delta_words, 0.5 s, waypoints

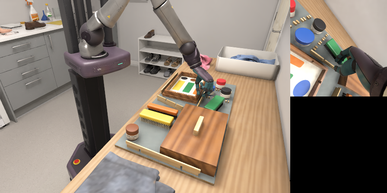R 280 476 834, -14 98 -16, 89 6 -45, 11, tips 15 34 124, 24 60 125, 6 60 125, -10 40 66, -21 39 59. Base. Camera 1359, 0 51 86, 100 0 0

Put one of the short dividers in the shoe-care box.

R left 1 down 40 near 1 open 1t500500500i500500499m500500500r500500499l500500500 B500500500
